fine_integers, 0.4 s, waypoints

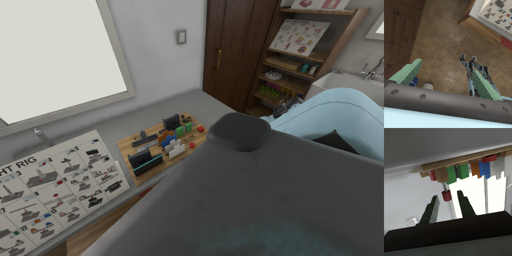R 385 -584 871, 95 31 -6, -31 95 0, 40. L 347 478 1215, 0 0 -100, 0 -100 0, 110. Base. Head -49 43. Camera 78 -62 1440, 48 -55 -68, -75 -66 0
38539,-58405,87074,-2537,16193,2404,3976,34688,47849,121514,-31397,-25,-20,11000,0,0,0,-8505,7515

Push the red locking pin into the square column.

38631,-58420,87074,-2544,16187,2396,0,34701,47850,121505,-31398,-25,-19,11000,1,-3,2,-8494,7512
